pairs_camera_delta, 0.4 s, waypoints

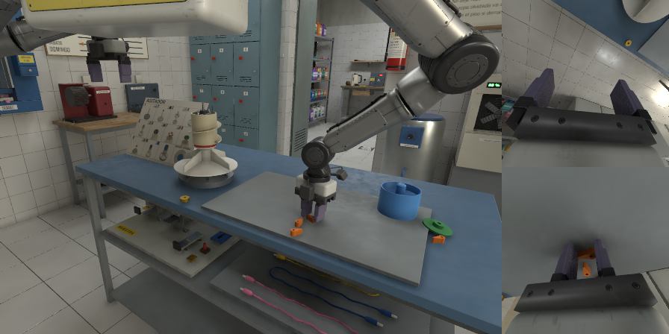R 170 127 775, -1 94 33, 69 25 -68, 30. L -418 -266 847, -1 95 33, 96 10 -27, 94. Base. Camera 404, 1 -95 -33

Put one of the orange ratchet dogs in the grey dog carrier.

R: position x=-69 y=-112 z=+43 rotation rx=+0.0 ry=-1.5 rz=-0.6 grip=-3 | L: position x=+0 y=+0 z=+0 | base forward=+0 left=+0 turn_left=+0.0
